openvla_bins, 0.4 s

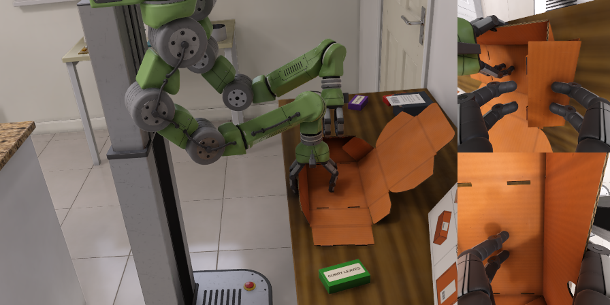R 248 96 1489, 13 86 49, -99 6 14, 83, tips 18 -48 146, 18 51 146, -18 48 146, -18 -52 146. L 317 -44 1556, 5 100 8, 13 -8 99, 49, tips 19 33 131, 18 -32 131, -18 -32 131, -18 33 131. Base. Camera 849, -11 -87 -49

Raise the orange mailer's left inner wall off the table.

128 128 128 128 128 128 137 128 128 128 128 126 128 128 128 128 128 130 127 128 129 122 122 128 128 98 128 128 128 128 128 128 128 128 128 128 128 128 128 128 128
